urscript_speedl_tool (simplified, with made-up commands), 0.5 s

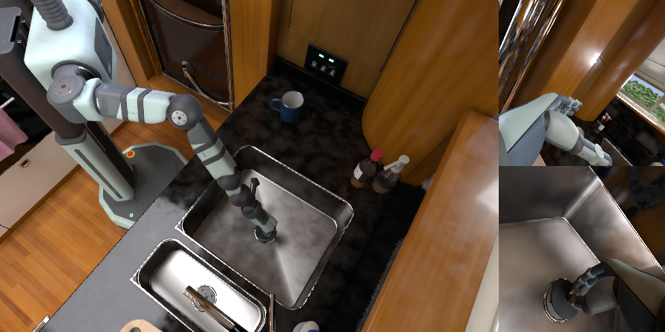R 64 1059 320, 0 100 0, 83 0 -56, 11, tips 13 26 104, 18 48 105, 3 50 105, -10 43 102. L -153 574 891, 35 9 -93, -93 -5 -35, 81, tips 13 10 103, 18 -89 104, 3 -89 105, -11 -90 102. Camera 1856, 0 89 46, 100 -1 0

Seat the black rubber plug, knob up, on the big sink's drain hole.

right: speedl(in_tool([-0.001, 0.004, 0.023, 0.00, 0.00, 0.00]), a=5)
right: rq_move(255)
right: set_thumb([0.000, 0.000, 0.000])
right: set_index([0.000, 0.000, 0.000])
right: set_middle([0.000, 0.000, 0.000])
right: set_ring([0.000, 0.000, 0.000])
left: speedl(in_tool([0.000, 0.000, 0.000, 0.00, 0.00, 0.00]), a=5)
left: rq_move(0)
left: set_thumb([0.000, 0.000, 0.000])
left: set_index([0.000, 0.000, 0.000])
left: set_middle([0.000, 0.000, 0.000])
left: set_ring([0.000, 0.000, 0.000])
